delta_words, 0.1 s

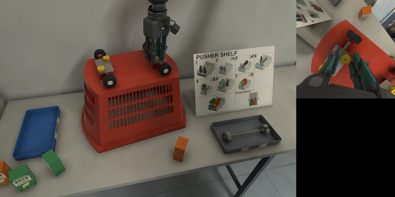R 31 410 681, -1 100 1, -76 0 -65, 34. Base. Camera 746, 1 68 73, 100 -1 0

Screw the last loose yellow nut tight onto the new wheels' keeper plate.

R away 1 ccw 27 B500500500
